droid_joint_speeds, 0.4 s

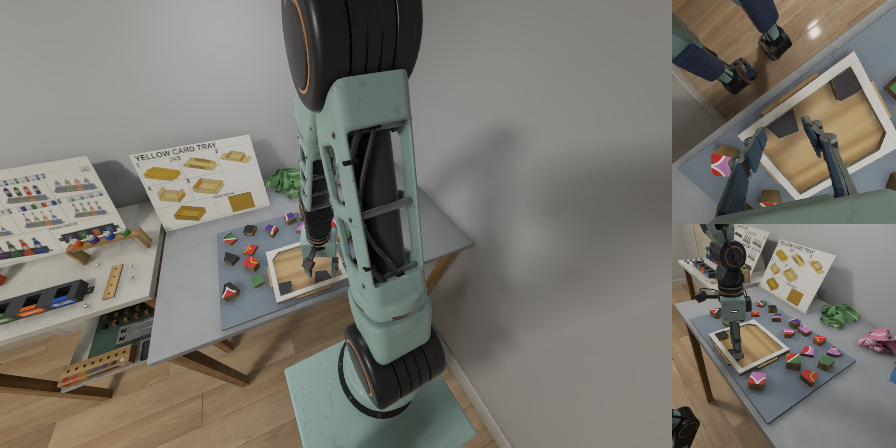R joints 0 23 -1 139 2 18 21, 342 -2 61, 0 1 -100, 40 91 0, 63. Torso joints 370. Base. Camera -9 103 704, 60 -27 -75, -41 -91 0

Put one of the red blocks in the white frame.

[-0.43, 0.16, -0.08, -0.45, 0.03, 0.28, 0.48, 0.62, 0.000, 0.000, 0.000, 0.000]
